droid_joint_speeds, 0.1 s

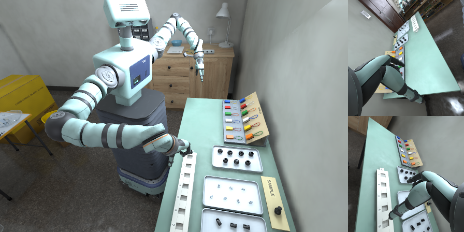R joints 53 88 -43 95 138 -70 -28, 504 -355 163, 0 0 -100, 49 87 0, 61, tips 13 -11 103, 13 88 104, 6 37 63. L joints 69 115 -70 141 113 -37 -2, 358 274 172, 0 0 -100, -64 77 0, 61, tips 13 11 103, 13 -89 104, 6 -36 63. Torso joints 208. Base. Camera 688 -729 688, -37 69 -62, 90 43 -6

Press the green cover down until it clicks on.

done
